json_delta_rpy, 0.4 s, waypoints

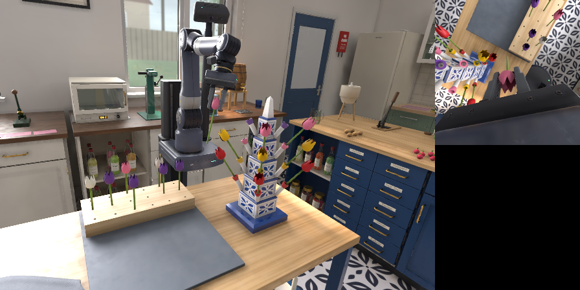R 440 -72 374, 20 -31 -93, -72 -69 8, 29. Base. Camera 1230 -529 553, -81 49 -34, 50 86 5

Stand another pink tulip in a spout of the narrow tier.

{"arm": {"position": {"x": 53.3, "y": 154.5, "z": 35.0}, "rotation": {"roll": -3.0, "pitch": -7.9, "yaw": 2.7}, "grip": 0.25}, "base": {"forward": 0.1, "left": -0.1, "turn_left": 0.0}}
